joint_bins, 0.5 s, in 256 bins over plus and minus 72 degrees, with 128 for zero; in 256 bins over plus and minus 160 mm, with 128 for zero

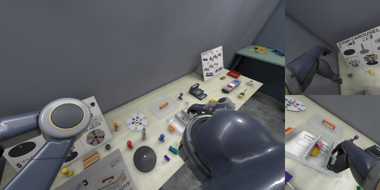R joints 92 37 -21 64 50 -94 -65, 269 -606 31, 0 17 -99, 100 -1 0, 23, tips 15 20 124, 15 73 126, 7 43 72, -10 39 63, -22 40 56. L joints -36 99 57 113 -79 -97 -55, 434 318 374, 0 1 -100, -94 -34 0, 96, tips 15 12 123, 21 -106 124, 4 -106 125, -13 -107 122, -28 -104 102. Torso joints 601. Base. Camera 101 -49 668, 60 -42 -68, -57 -82 0

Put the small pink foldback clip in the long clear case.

127 134 131 139 130 115 139 61 128 128 128 128 128 128 127 128 129 128 129 130 128 128 129 128 128 128 128 128 128 128 255 128 128 128 128 128 128 128 128 128 128 128 128 128 128 128 128 128 128 128
